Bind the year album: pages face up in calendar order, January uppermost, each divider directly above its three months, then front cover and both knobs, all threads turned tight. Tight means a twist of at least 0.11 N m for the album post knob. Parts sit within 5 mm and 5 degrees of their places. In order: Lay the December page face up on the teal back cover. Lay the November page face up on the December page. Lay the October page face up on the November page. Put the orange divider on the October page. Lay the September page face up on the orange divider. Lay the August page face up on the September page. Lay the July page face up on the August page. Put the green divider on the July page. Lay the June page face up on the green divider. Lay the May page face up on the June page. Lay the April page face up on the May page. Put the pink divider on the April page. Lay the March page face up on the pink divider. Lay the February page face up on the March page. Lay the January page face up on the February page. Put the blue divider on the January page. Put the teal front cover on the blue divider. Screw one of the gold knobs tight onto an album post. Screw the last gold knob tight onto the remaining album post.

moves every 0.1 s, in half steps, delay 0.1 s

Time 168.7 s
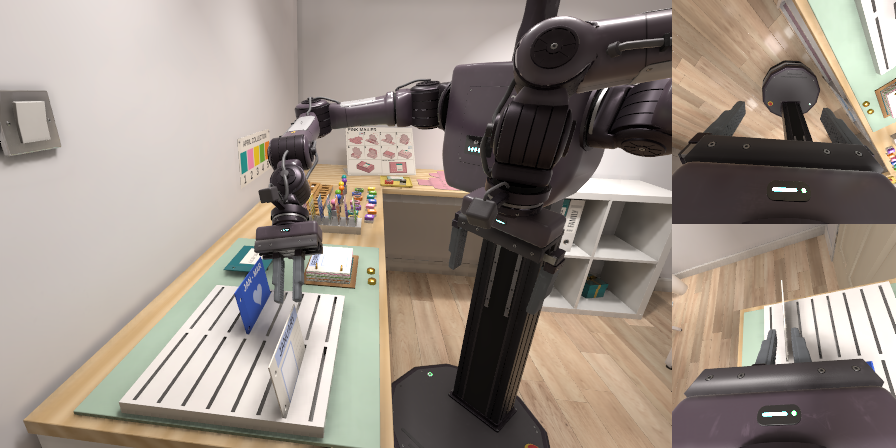C521 R484583369504569428403519513020e490519493 L559566355506598517440490579110e625481323

hold
hold
hold
R504508501
R506520501
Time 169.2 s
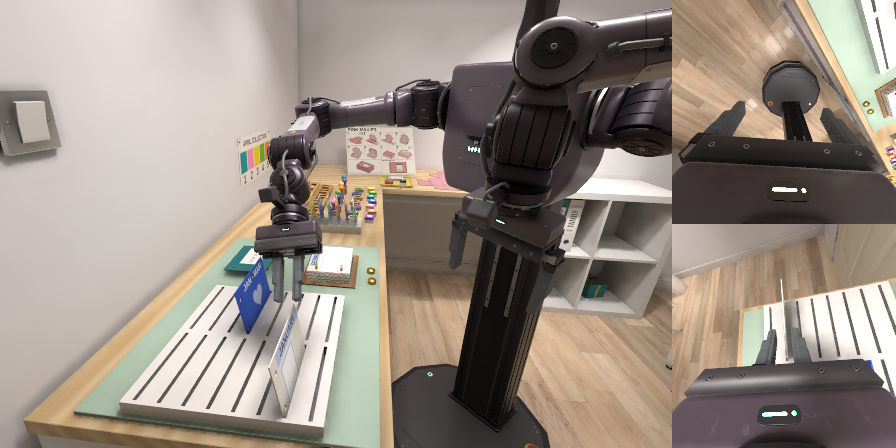C521 R484583369504569428403519513020e490520493 L559566355506598517440490579110e625481323

R508534500
R508540500
R509536502
R507524503
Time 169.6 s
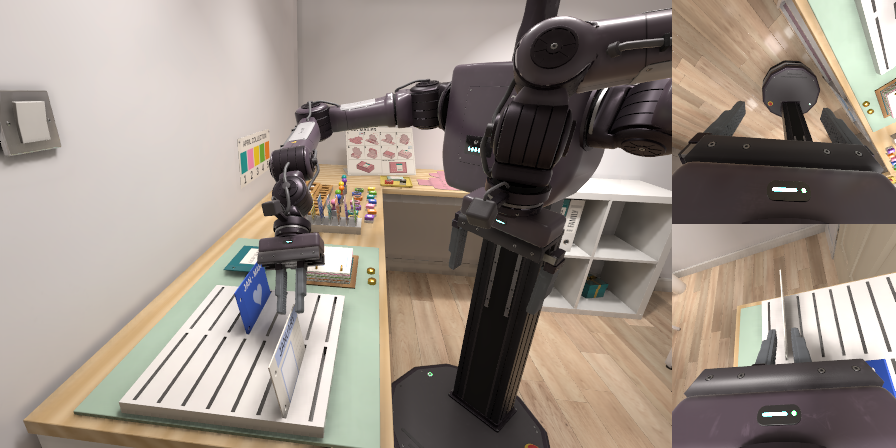C521 R486591369504569428403519513020e491523492 L559566355506598517440490579110e625481323

R504510501
hold
hold
R502498501500500500480
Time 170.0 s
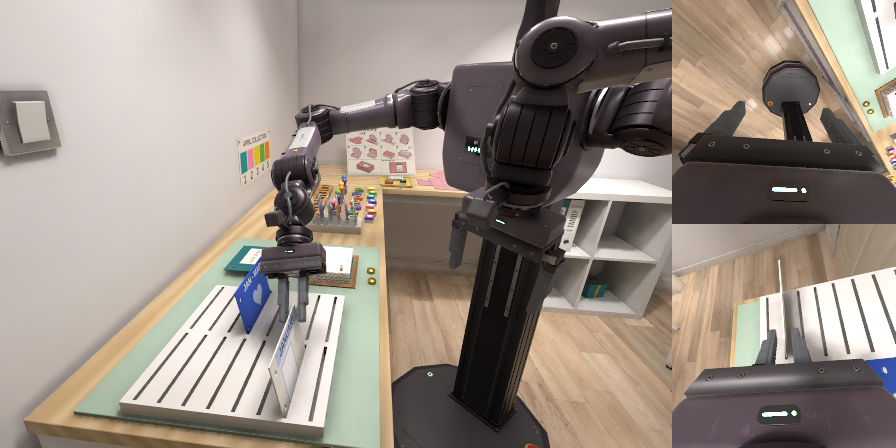C521 R486593369504569428403519513020e491524492 L559566355506598517440490579110e625481323

hold
hold
hold
hold
hold
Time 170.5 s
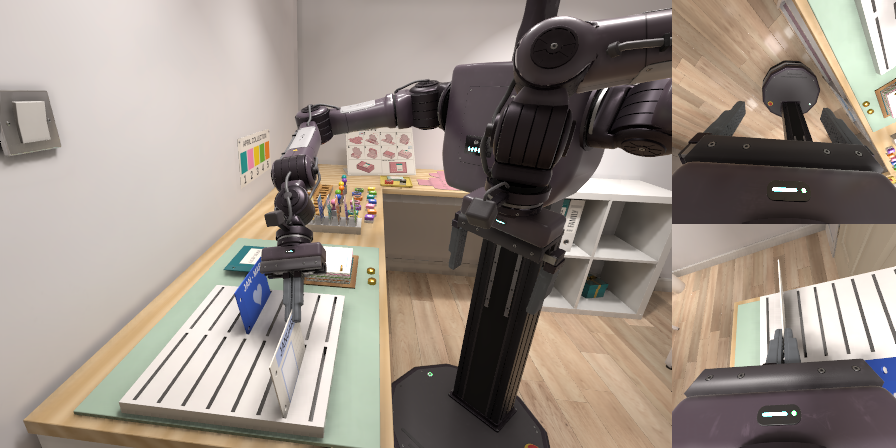C521 R486593369504569428403519513001e491524492 L559566355506598517440490579110e625481323

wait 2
R498480500
R494456501
R488426503
R484406504
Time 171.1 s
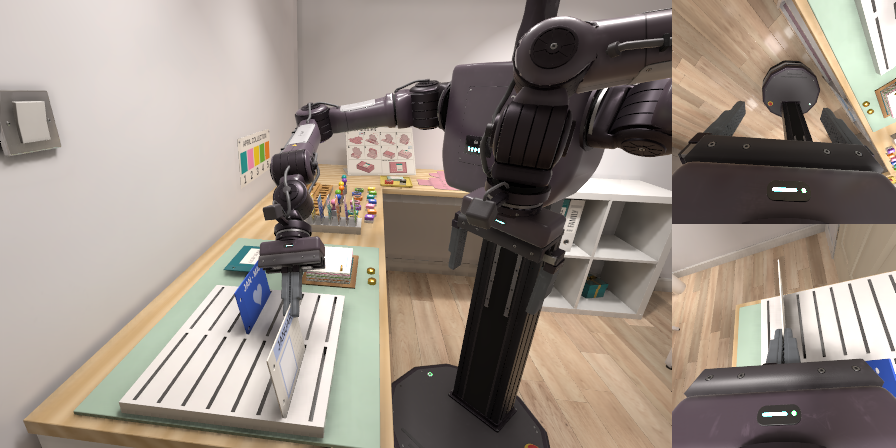C521 R485587369504569428403519513001e491520493 L559566355506598517440490579110e625481323

R482402504
R485412507501500498500
R491436525500500492500
R501464547501502485500
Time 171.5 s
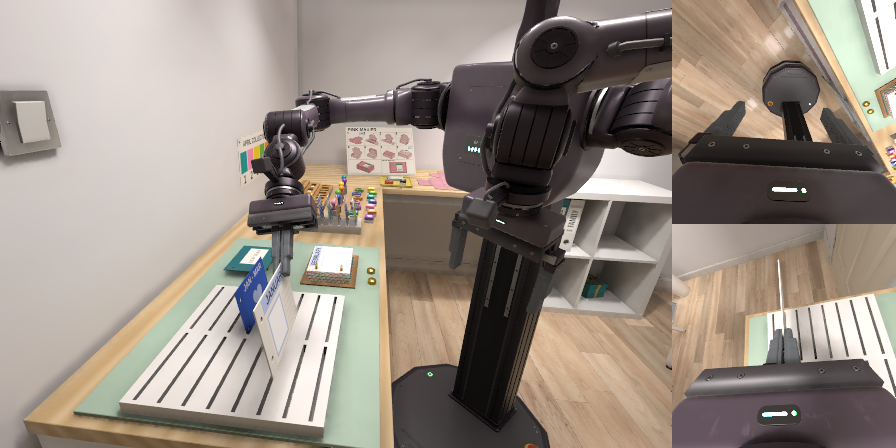C521 R481567371505569428403520513001e490513496 L559566355506598517440490579110e625481323

R509490576500504475500
R514506597499504467500
R517518607500502463500
R518520607499502461500
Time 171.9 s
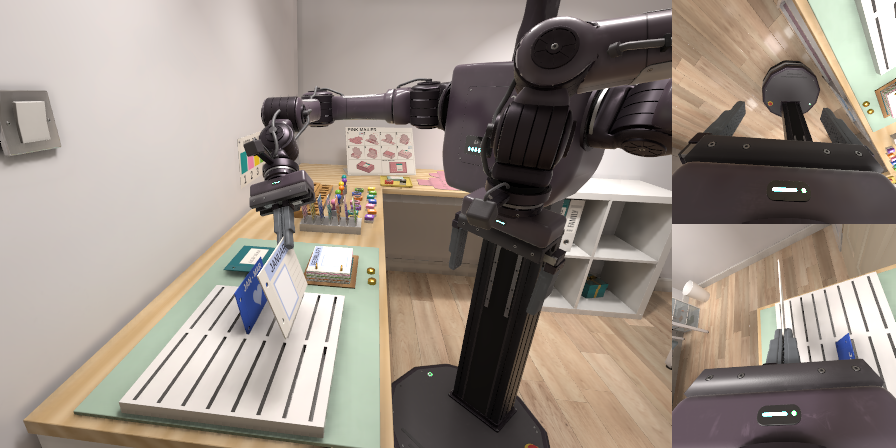C521 R483566388517567428409539516001e496514513 L559566355506598517440490579110e625481323

R518522607501504461500
R518522607502504463500
R518520607500504463500
R518520607500504463500
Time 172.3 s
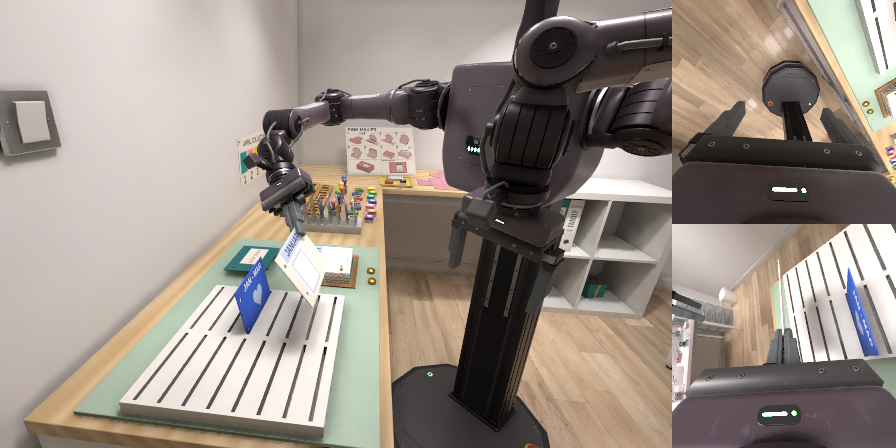C521 R487571412533560427425563518001e506513529 L559566355506598517440490579110e625481323

R516520605502502463500
R516518605501502461500
R516518605501504461500
R518518605500504463500
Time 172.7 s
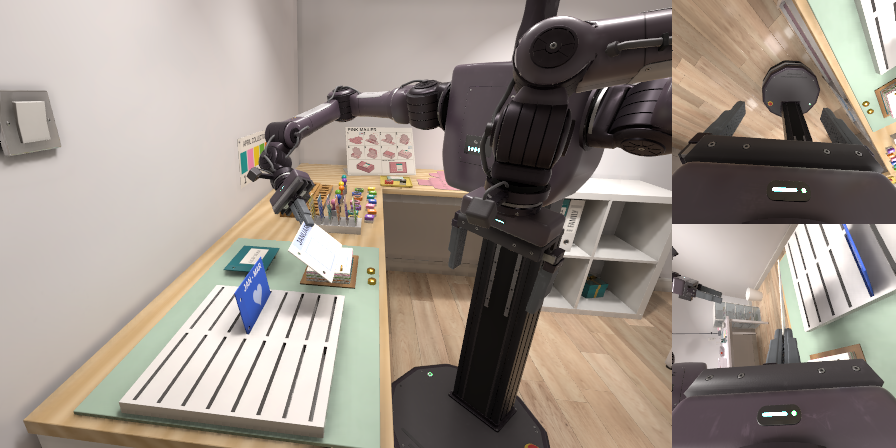C521 R490575435547548426447582520001e515510538 L559566355506598517440490579110e625481323

R518518603500502463500
R517522601502502463500
R515530593502504463500
R515540581500504463500
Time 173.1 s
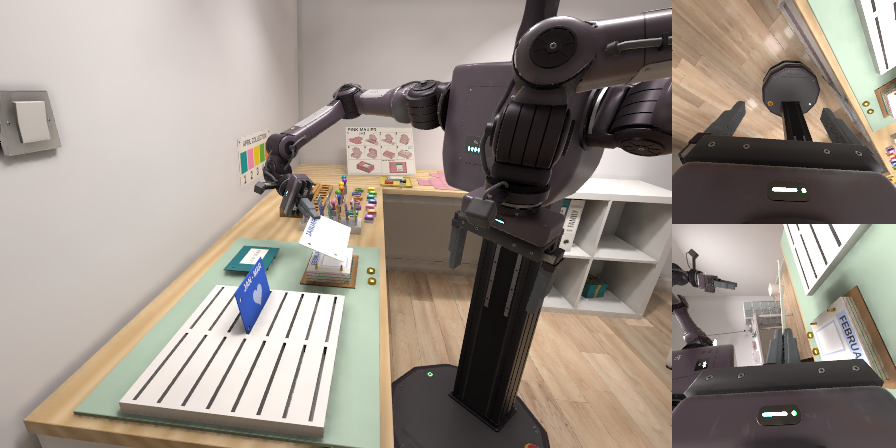C521 R494580458556533424473594521001e516510539 L559566355506598517440490579110e625481323

R511550557501502467500e450540452
R510558533501502471500e437548432
R505550513501500479500e445534433
R504542501501500485500e464524451
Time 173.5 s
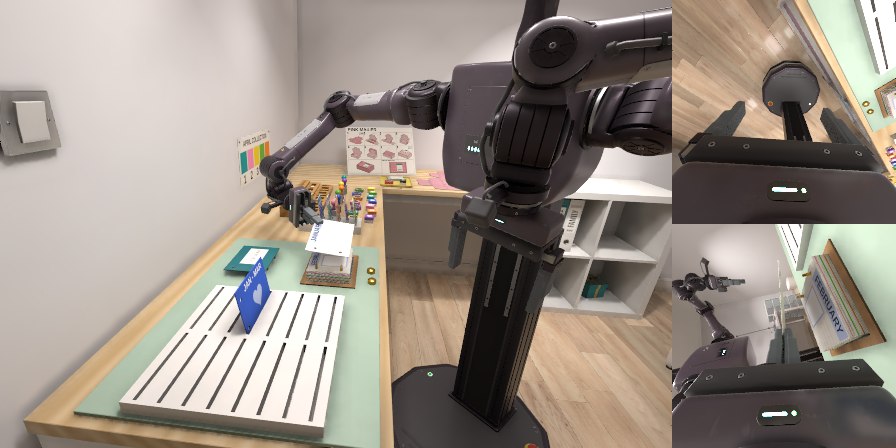C521 R495591470560519422497598521001e506518528 L559566355506598517440490579110e625481323

R503526497500500492500e481516472
R506514499e493510487
R504504499e497504495
Re497502497
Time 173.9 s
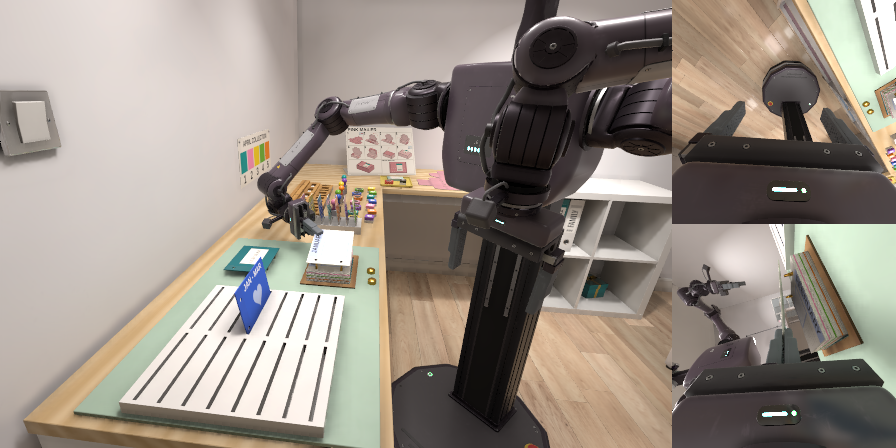C521 R495596470561515422503598521001e504520525 L559566355506598517440490579110e625481323

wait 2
R504498499
hold
R504500499
R506502499
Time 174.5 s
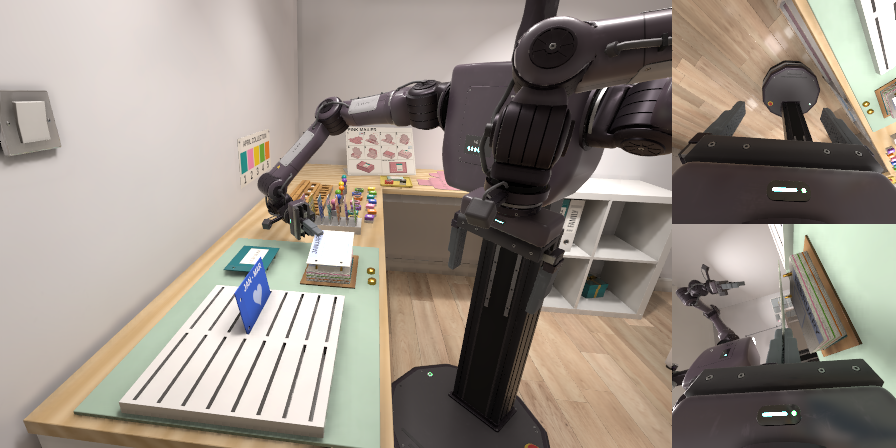C521 R495597470561516422502598522001e504520525 L559566355506598517440490579110e625481323

R505504497
R503510497
R504516499
R502516500
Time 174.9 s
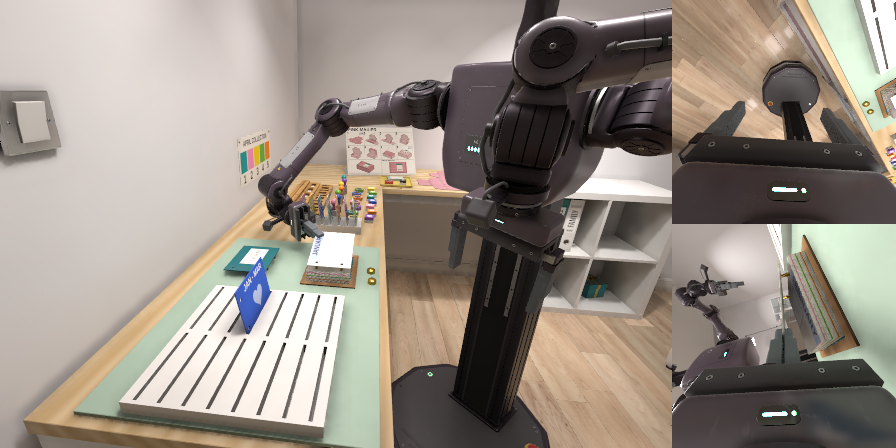C521 R496599469561516422502598522001e504522524 L559566355506598517440490579110e625481323

R502512501500500500523
R504506499
hold
hold
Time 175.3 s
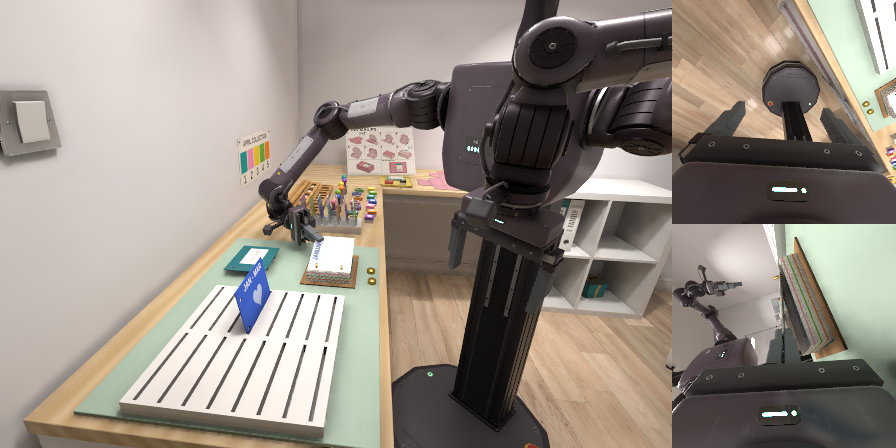C521 R496601469561515422503598521015e503523523 L559566355506598517440490579110e625481323

hold
hold
R501498504
R495498513
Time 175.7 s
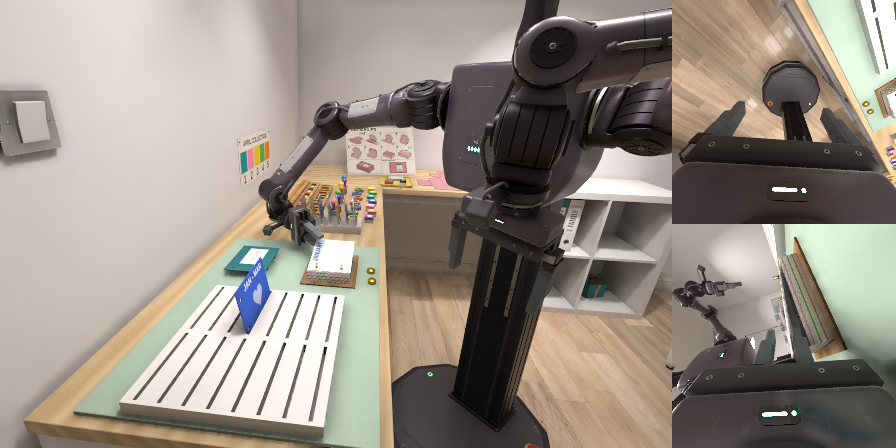C521 R496601470561515422503598522024e503523523 L559566355506598517440490579110e625481323

R489498523
R483498533
R479498536
R484498530
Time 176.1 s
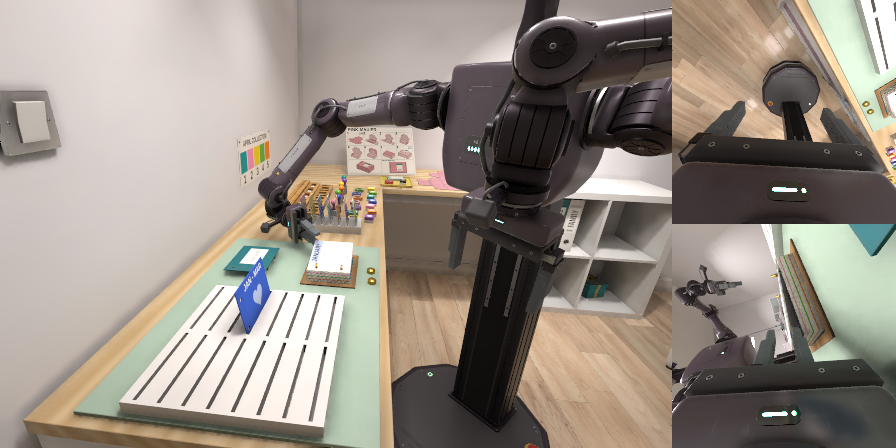C521 R492601476561515422503598521024e501520521 L559566355506598517440490579110e625481323

R492498520
hold
hold
hold
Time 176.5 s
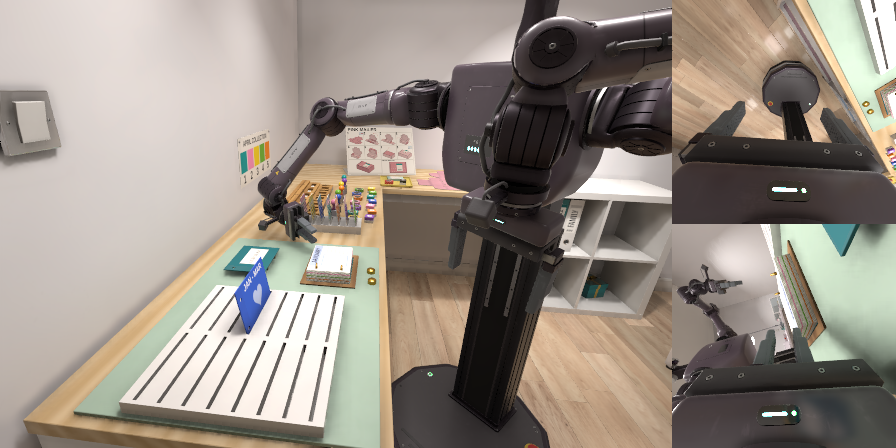C521 R491601479561516422503598522024e501520520 L559566355506598517440490579110e625481323

R502498500
R499496494499500502496
R496492484500498508500
R493486471500498518500
R486480456500498529500
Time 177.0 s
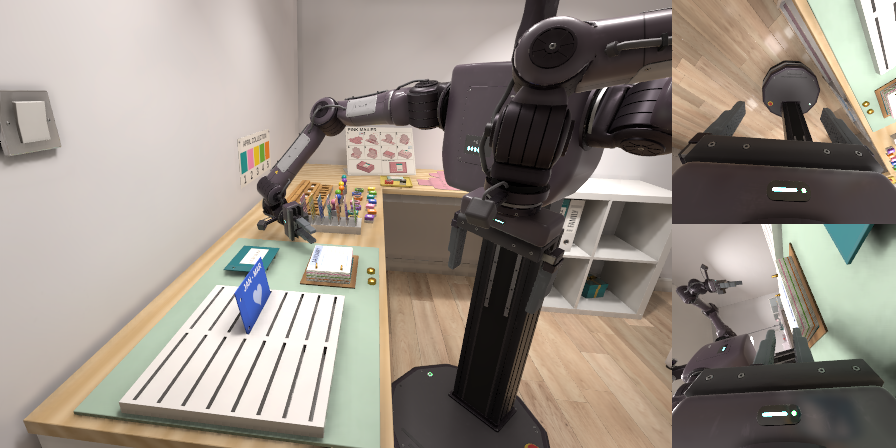C521 R489600477561518423498598521020e501518522 L559566355506598517440490579110e625481323

R481474445500496535500
R480472441500496537500
R478474439500496537500
R476474440498496537500
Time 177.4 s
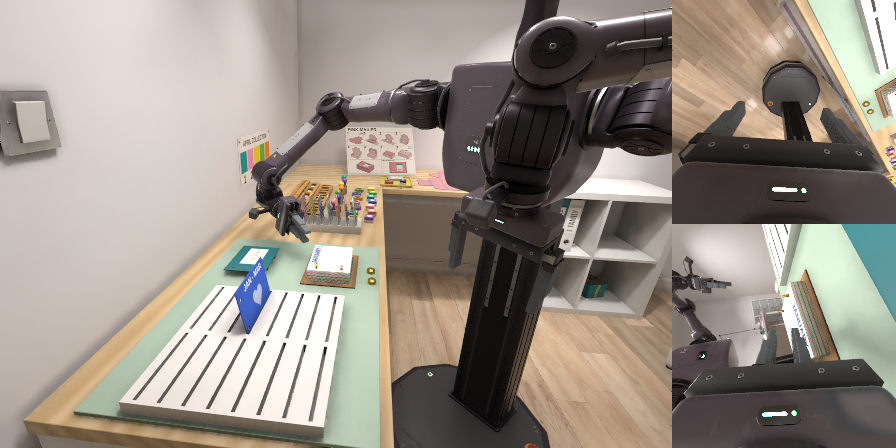C521 R485595465556534425472594521020e507515530 L559566355506598517440490579110e625481323

R473474438498496537500
R473476438498498537500
R475478438498496537500
R478480439500496537500
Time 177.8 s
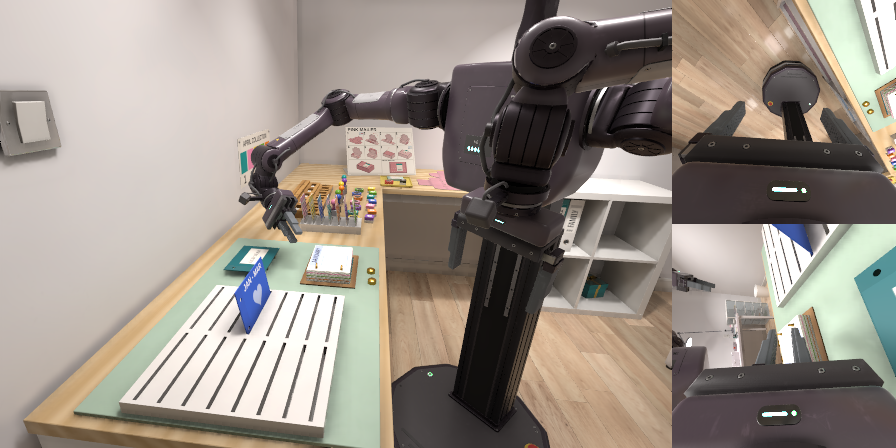C521 R478590451547548426447582519020e509513532 L559566355506598517440490579110e625481323

R476480440500496537500
R476482440498498537500
R476486440498496537500
R476486440500496537500
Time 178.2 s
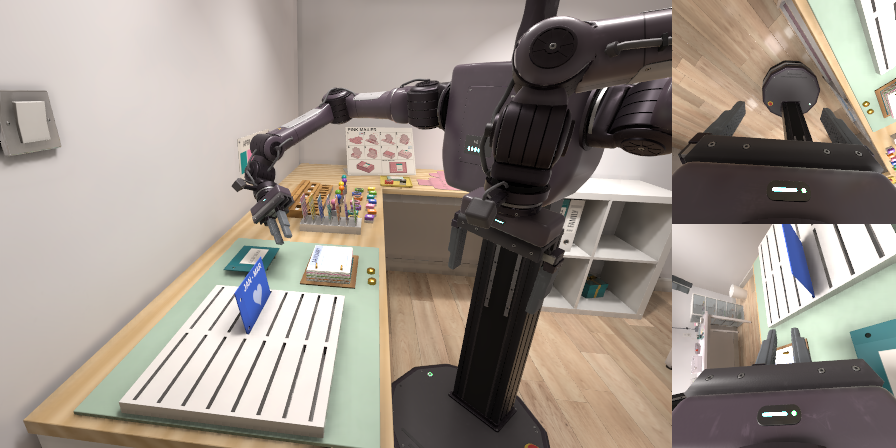C521 R472587438534559427425564517020e508512531 L559566355506598517440490579110e625481323

R473486438500496537500
R476488440498496537500
R476488440498496537500
R476488442498498537500
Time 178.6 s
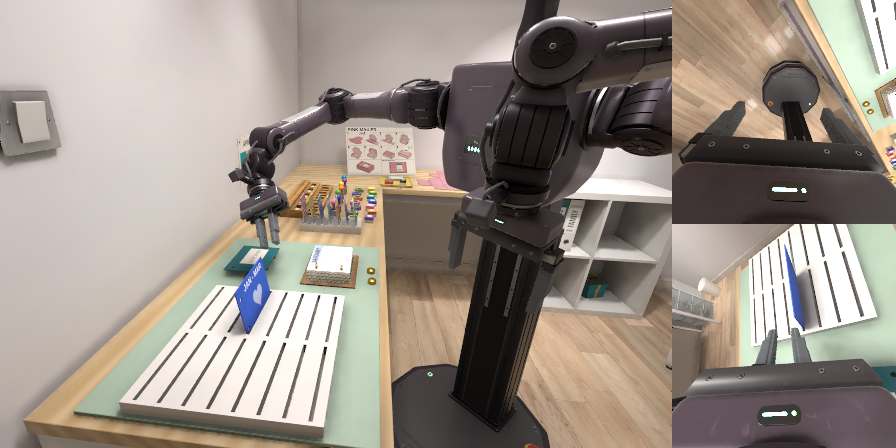C521 R466585424519567428410540514020e504513527 L559566355506598517440490579110e625481323

R480490449499498531500
R486492466501498520500e485496479
R491494479499498515500
R497496488500500508500
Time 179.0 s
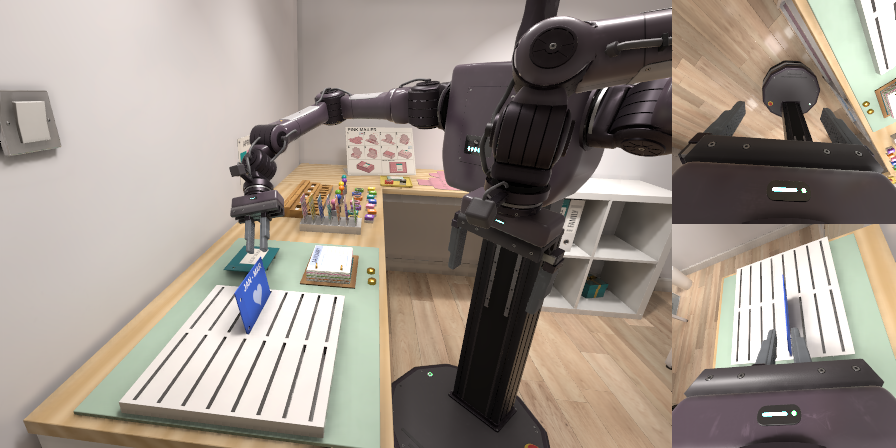C521 R461583415506569428403521513020e502512524 L559566355506598517440490579110e625481323

R501498496
hold
hold
hold
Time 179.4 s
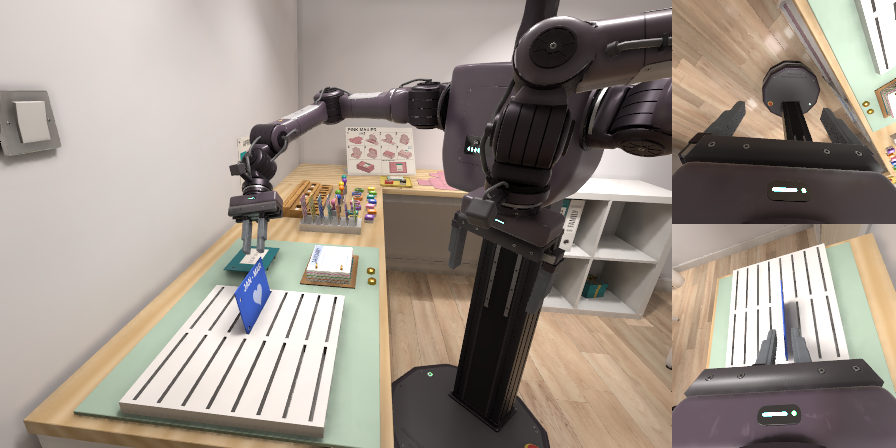C521 R461583414505570428403519513020e502512523 L559566355506598517440490579110e625481323

hold
hold
R504498499
hold
R504498499
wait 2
R504508501
R508520500500500502500
R510532500
R511540502
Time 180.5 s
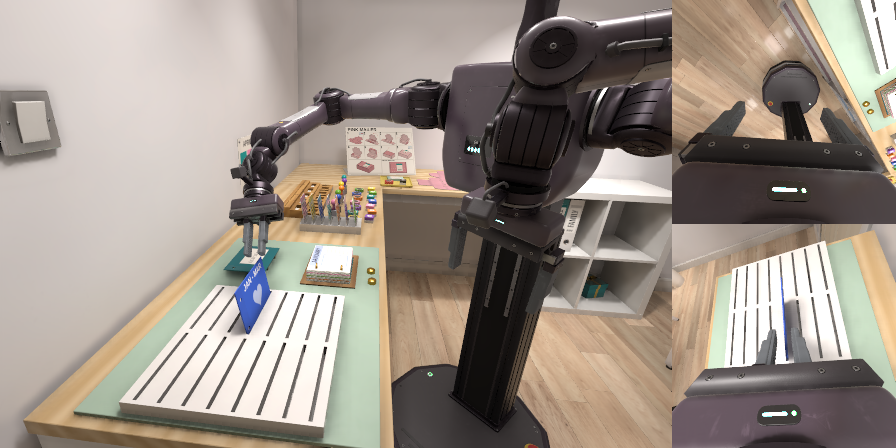C521 R462586413504570428403519513020e501513523 L559566355506598517440490579110e625481323

R509536502
R506524501
hold
R504500499
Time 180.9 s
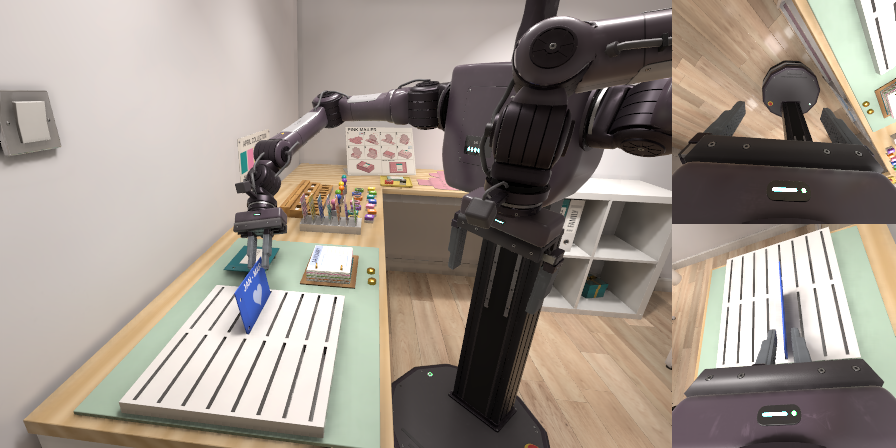C521 R463593414504570428403519513020e501515522 L559566355506598517440490579110e625481323

R504498499
R504498499498500500480
hold
R502498501
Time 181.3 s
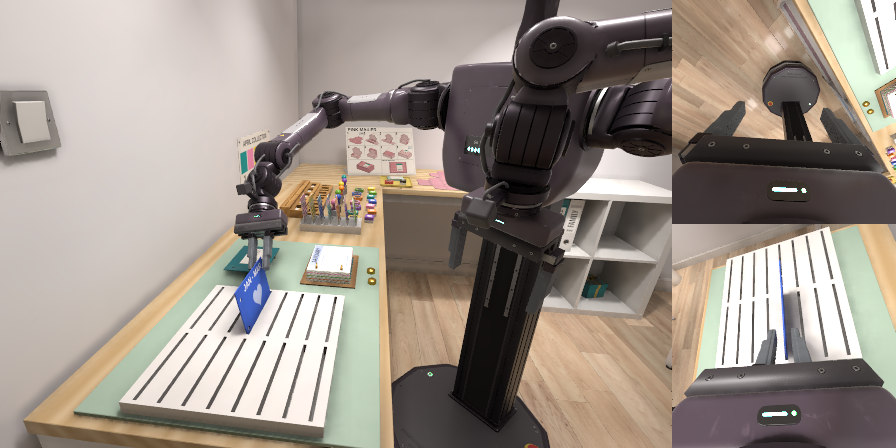C521 R463593413504569428403519513017e501515522 L559566355506598517440490579110e625481323

hold
hold
hold
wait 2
R500480500
